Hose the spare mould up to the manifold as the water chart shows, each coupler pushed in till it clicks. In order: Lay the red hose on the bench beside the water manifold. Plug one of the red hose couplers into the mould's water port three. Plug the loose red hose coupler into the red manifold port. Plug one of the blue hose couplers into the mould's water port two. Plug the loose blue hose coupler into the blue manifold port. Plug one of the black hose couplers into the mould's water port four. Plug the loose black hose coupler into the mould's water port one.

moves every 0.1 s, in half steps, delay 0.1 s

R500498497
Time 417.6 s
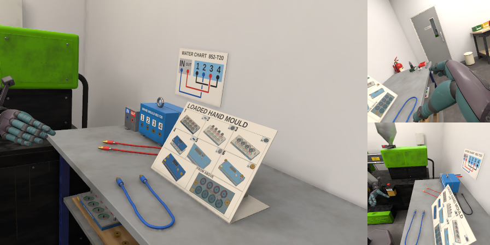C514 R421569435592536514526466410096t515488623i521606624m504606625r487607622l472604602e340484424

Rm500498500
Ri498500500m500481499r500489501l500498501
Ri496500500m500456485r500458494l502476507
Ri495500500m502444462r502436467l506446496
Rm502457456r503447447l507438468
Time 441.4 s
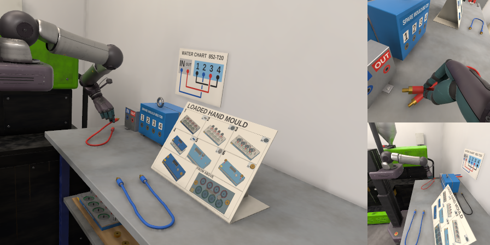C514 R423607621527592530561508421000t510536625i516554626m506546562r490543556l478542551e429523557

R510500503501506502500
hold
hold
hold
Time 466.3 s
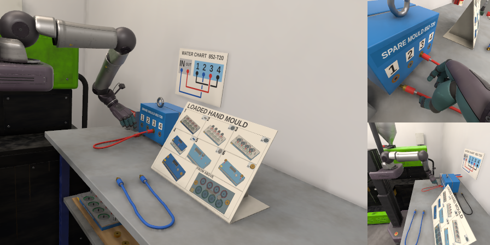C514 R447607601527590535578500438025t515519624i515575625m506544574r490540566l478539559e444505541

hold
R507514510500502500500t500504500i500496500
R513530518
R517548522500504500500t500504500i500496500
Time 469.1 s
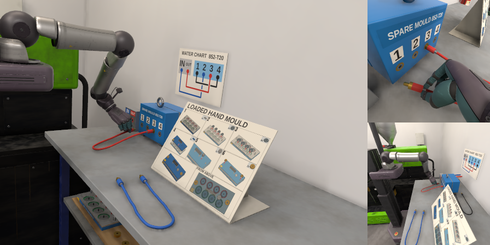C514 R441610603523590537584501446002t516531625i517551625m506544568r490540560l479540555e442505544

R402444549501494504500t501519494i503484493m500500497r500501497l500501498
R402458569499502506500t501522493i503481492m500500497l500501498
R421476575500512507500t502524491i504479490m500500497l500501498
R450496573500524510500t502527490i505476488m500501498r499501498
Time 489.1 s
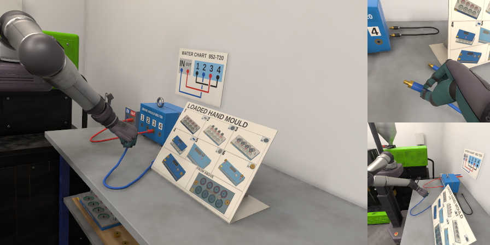C514 R460606533503589546600501492001t516532626i517551626m507545563r490543556l478542551e426526431

R522490566503552500500t500523492i503481492e541600587
R522488559503552500500t499521494i501484494e543582590
R521488552503552500500t500523493i502481492e556550601
R523488548500552500500t501526491i503478490e570518610
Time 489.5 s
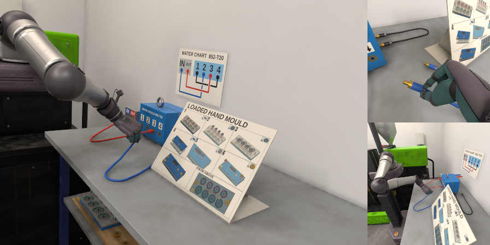C514 R465604544517588544592502461001t516532626i517552626m507545563r490543556l478542551e434539445

R521488547500550500500t501529489i504475488e576496618
R517486550500550500500t502531488i505473487e573486623
R511484554503550500500e566480628
R506486551503544500500t500522493i503480492e552482616
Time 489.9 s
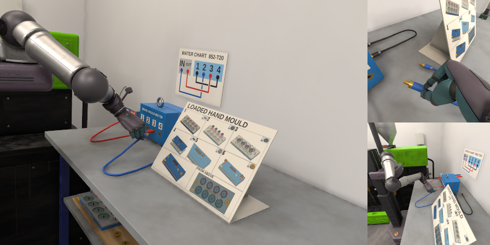C514 R469602551527588539580502440000t516533626i517552626m507545563r490543556l478542551e445538464

R501490534t500520494i503482493e532488579
Rt500521493
Rt500520493i502483493
hold
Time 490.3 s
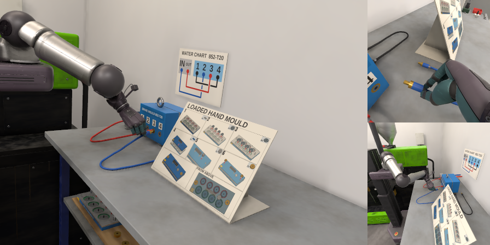C514 R469601556533588535570503428001t516532626i517552626m507545563r490543556l478542551e449536473

hold
hold
hold
hold
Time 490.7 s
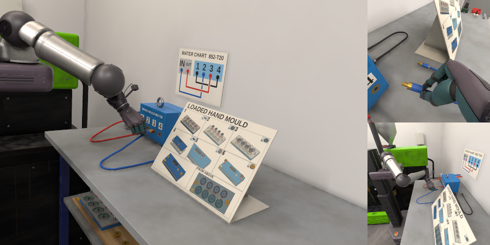C514 R469601556533588535569503428002t517531626i520550625m507545563r490543556l478542551e449536473

R498498497
hold
hold
R498500497
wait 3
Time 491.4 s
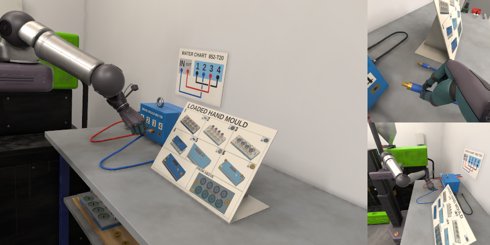C514 R469601556533588535570503428002t517531626i520550625m507545563r490543556l478542551e449536473

R486492521500508500500e514486542
R471486544500516500500e527472585
R453480573501522502500e529476621
R439480589500522503500e522480642
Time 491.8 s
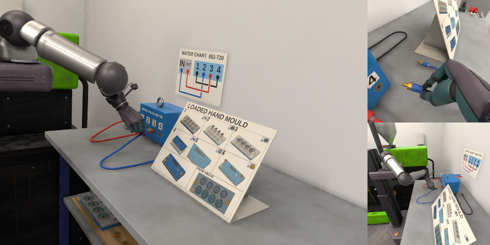C514 R466600561534588533565503424002t517531626i520550625m507545563r490543556l478542551e452533482

R429486599501518504500e514472652
R427494603499512506500e508454660
R436512601499506508500e499448651
R451530597498502511500e490452636
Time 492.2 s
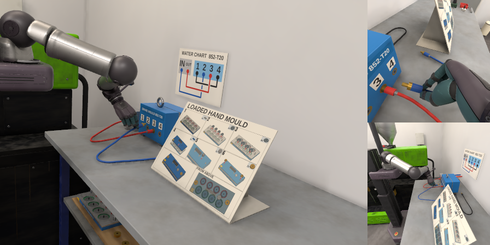C514 R456599577535589530558505419002t517531626i520550625m507545563r490543556l478542551e454528507

R469542581497498512500t500525492i500482492
R485546564495494514500t500528490i501479490
R494532539t501531489i502476488
R499518518t502532488i504473486
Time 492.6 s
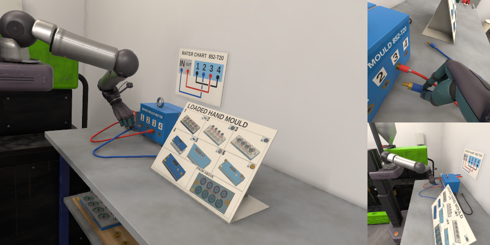C514 R452606589528592529559507420001t516532626i517552626m507545563r490543556l478542551e451525521

Rt502530489i504474487
Rt501521494i503482493m500501499
Rt501520494i503483493
hold
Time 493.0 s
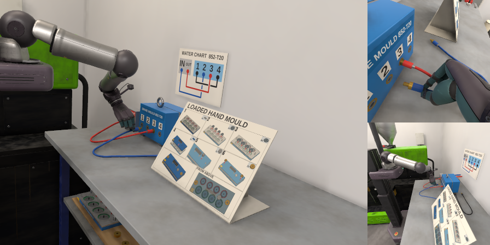C514 R452607590527592529560507420002t515532626i517551626m507546562r490543556l478542551e451526521

R500498500501502502500
R507496510496506505500
R517496522493512510500
R521494532490516513500
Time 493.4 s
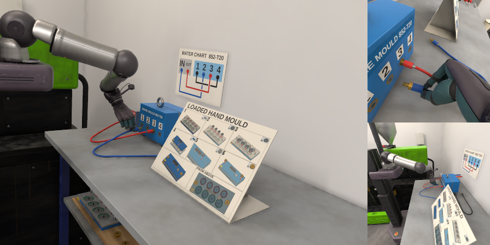C514 R453607591526593527558507419002t515532626i517551626m507546562r490543556l478542551e451526523

R522494533488518514500
hold
R508496511
hold
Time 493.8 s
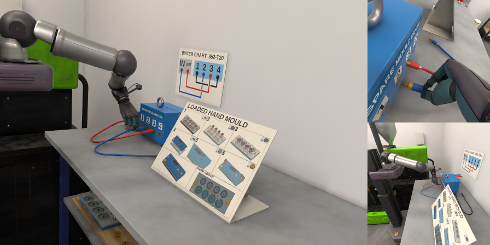C514 R455606595522596520551506414002t515532626i517551626m507546562r490543556l478542551e449526528

hold
hold
hold
hold
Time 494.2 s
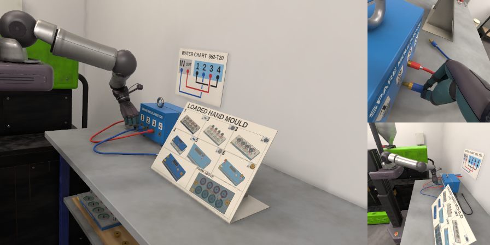C514 R455606595522596520551506414002t515532626i517551626m507546562r490543556l478542551e449526528

R500498497
R502498496
hold
hold
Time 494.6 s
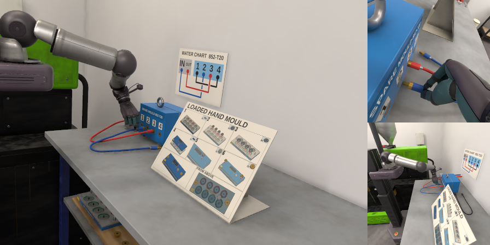C514 R456606595522596520551506414002t515532626i517551626m507546562r490543556l478542551e449526528

hold
hold
hold
hold
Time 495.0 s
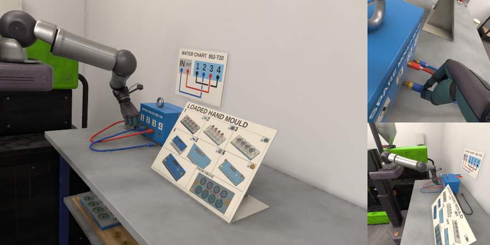C514 R456606595522596520551506414002t515532626i517551626m507546562r490543556l478542551e449526528

hold
hold
hold
R502500503
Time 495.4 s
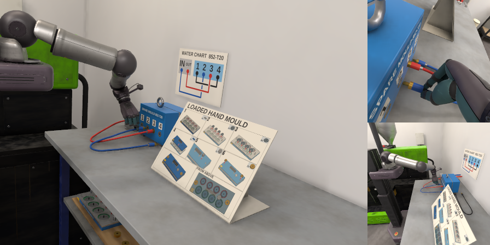C514 R456606595522596520551506414002t515532626i517551626m507546562r490543556l478542551e449526528

R508500507
R510500510
R512498509
R512498506500496500500
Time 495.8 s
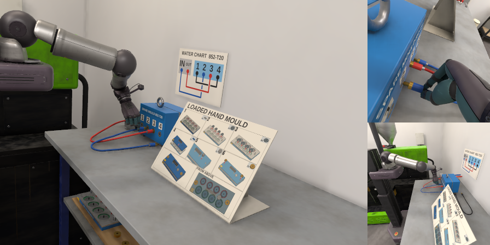C514 R457606597522596520551506414002t515532626i517551626m507546562r490543556l478542551e448526529

R512496503500490500500
R511496502500484500500
R512494503500480500500t501524492i503480492m500499501
R510494503502484499500t502527491i504477490
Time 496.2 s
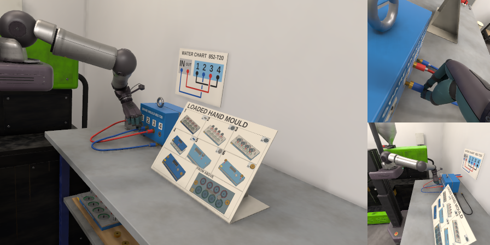C514 R458606597520596521556506418001t515532626i517551626m507545562r490543556l478542551e449524528

R508496501502490499500t503530489i505475488
Rt503532487i505472486
R503498500t503535485i506470484
Rt504535485i507468483
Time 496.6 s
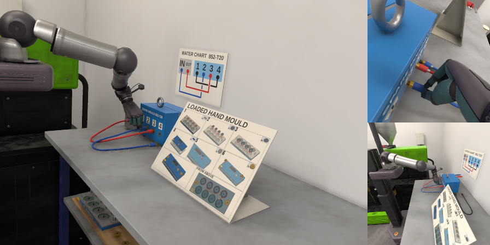C514 R459606598519596522560506420000t515533626i516552626m507545563r490543556l478542551e449524528

hold
Rt505539482i508464479
R506500508t505542479i509461476
R512500516t505543478i509460475
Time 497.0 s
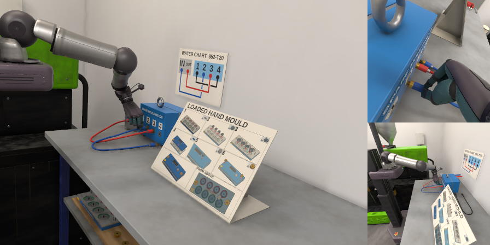C514 R459606598519596522560506420000t515534626i516552626m507545563r490543556l478542551e449524528

R517500522
R521500524
R525498526
R526498528
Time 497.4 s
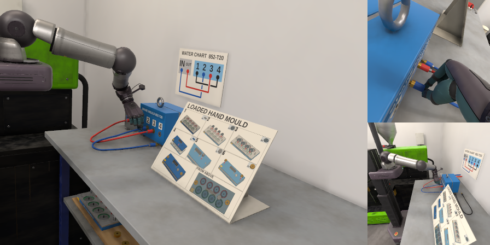C514 R460606599519596521560506420000t514535625i516554626m507545563r490543556l478542551e448524530

R524500525
hold
hold
hold
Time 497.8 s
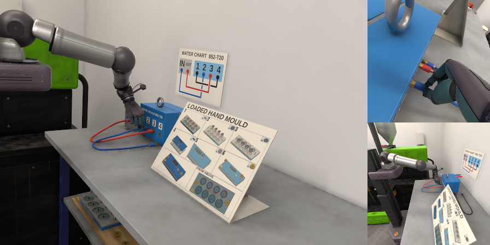C514 R460606600518596520559506420000t512537625i516556627m507545563r490543556l478542551e448524531

R514500512e500506497
R505500504
R498500497
R491500492
R491498492
